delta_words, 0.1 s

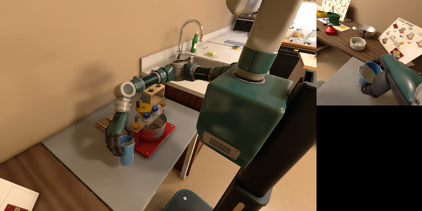R -91 486 392, 29 93 -24, -44 -9 -90, 53, tips 14 13 124, 20 81 125, 3 82 126, -12 74 122, -28 76 109. Base. Camera 627, 4 58 81, 100 -7 0

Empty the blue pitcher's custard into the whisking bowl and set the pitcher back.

R left 11 down 17 near 12 cw 12 tipright 2 close 15t502537490i500477495m501486497r501497500l500500500 B500500500
